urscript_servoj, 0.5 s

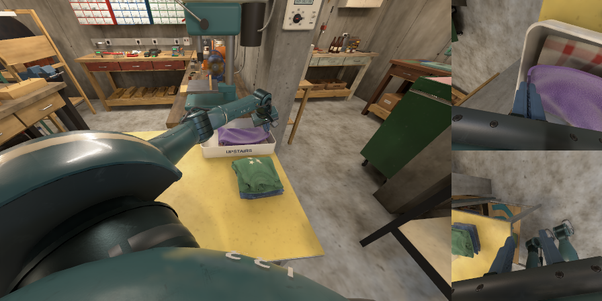R joints 71 76 -61 139 -89 78 85, 341 -211 1018, 23 29 -93, -35 -87 -36, 42. L joints 69 34 -57 47 -120 65 -120, 698 371 914, 46 1 -89, -70 62 -36, 3. Torso joints 405. Base. Head 45 41. Camera 89 59 1341, 54 53 -66, 70 -71 0
servoj([1.2315, 1.3243, -1.0705, 2.4307, -1.5619, 1.3687, 1.4914]) # right
rq_move(158) # right
servoj([1.2055, 0.5965, -1.0030, 0.8175, -2.1027, 1.1372, -2.0998]) # left
rq_move(249) # left
set_torso([0.405])
set_base([0.000, 0.000, 0.0000])
set_head([0.7787, 0.7199])

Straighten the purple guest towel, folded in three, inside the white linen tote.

servoj([1.2234, 0.5409, -1.0554, 0.6918, -2.1528, 1.1546, -2.0951]) # left
rq_move(255) # left
set_base([0.000, 0.000, -0.0006])
